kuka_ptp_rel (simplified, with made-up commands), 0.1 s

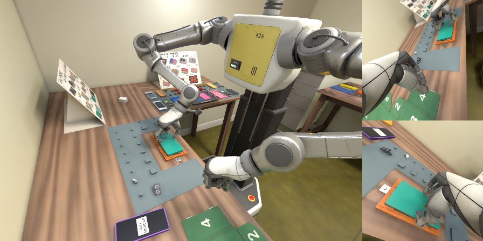R joints 72 34 -114 128 20 -87 132, 468 -37 40, -1 0 -100, 100 -5 -1, 34, tips 14 17 125, 17 87 129, 7 47 80, -11 43 71. L joints 42 87 -80 133 40 -25 29, 466 289 93, 1 0 -100, -64 77 -1, 0, tips 19 -44 122, 20 -58 123, 7 -48 73, -11 -45 65. Torso joints 734. Base. Camera 744 495 528, -45 -71 -54, -86 50 7

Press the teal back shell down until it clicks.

R: PTP_REL {A1 -0.19, A2 -0.05, A3 -0.09, A4 -0.18, A5 -0.21, A6 0.07, A7 0.01}
R: GRIP(33.5)
R: SET_thumb({thumb_x -0.5, thumb_y -1.3, thumb_z 2.6})
R: SET_index({index_x 0.0, index_y 1.4, index_z 2.8})
